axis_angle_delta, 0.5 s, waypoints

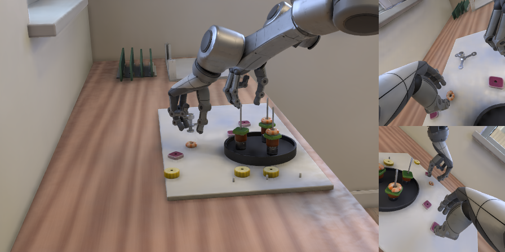R 577 -225 85, 0 1 -100, 98 18 0, 38, tips 14 24 134, 26 77 135, 7 78 136, -11 44 71. L 736 -103 68, -1 1 -100, -70 71 1, 36, tips 14 -25 134, 26 -77 135, 7 -76 135, -11 -43 72. Base. Camera 824 1085 473, -7 -94 -32, -100 8 -3

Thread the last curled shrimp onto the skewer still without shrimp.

right position: 0.3 -2.0 -1.9; rotation: -0.10 0.00 -0.99 4.7; gripper: 3.7; thumb: 0.0 0.0 0.0; middle: 0.0 0.0 0.0; ring: 0.0 0.0 0.0
left position: 0.3 -0.2 -0.1; rotation: -0.26 -0.90 0.36 0.8; gripper: 3.6; thumb: 0.0 0.0 0.0; index: 0.0 0.0 0.0; middle: 0.0 0.0 0.0; ring: 0.0 0.0 0.0
